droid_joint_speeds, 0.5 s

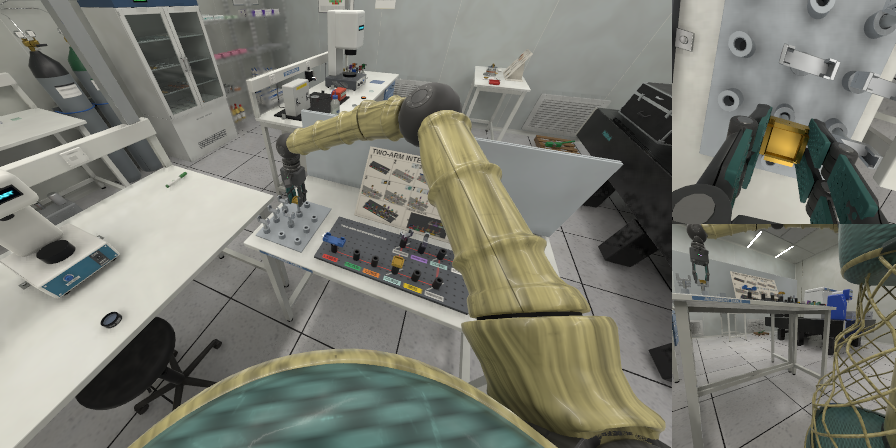R joints 108 6 50 70 -57 -64 -100, 882 67 967, 0 0 -100, 51 86 0, 35. Torso joints 707. Base. Camera 132 -10 1557, 70 -8 -71, -12 -99 0

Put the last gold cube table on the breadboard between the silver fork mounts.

[0.25, 0.18, -0.05, 0.29, 0.08, -0.01, 0.41, 1.00, -0.001, 0.000, 0.000, 0.000]
